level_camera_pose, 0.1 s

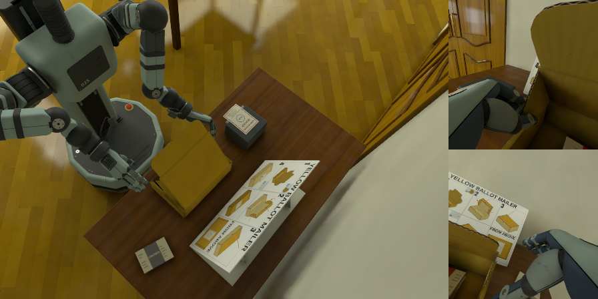R -189 970 329, 58 81 -4, 49 -38 -79, 81, tips 13 -10 103, 18 88 105, 4 89 105, -11 90 102. L 18 1074 492, 27 55 -79, -96 9 -26, 5, tips 13 -31 105, 18 -51 107, 3 -46 106, -10 -44 102. Base. Camera 1184, 6 92 39, 100 -7 0
R453743332558581496549462421081t500500500i500500500m500500500r500500500 L504768373527555421404509474005t500500500i500500500m500500500r500500500 B500500500

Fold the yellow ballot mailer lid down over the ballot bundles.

R459741338549587495563460433081t500500501i500501500r500499500 L504769373526555421404509474000t499497499i499507498
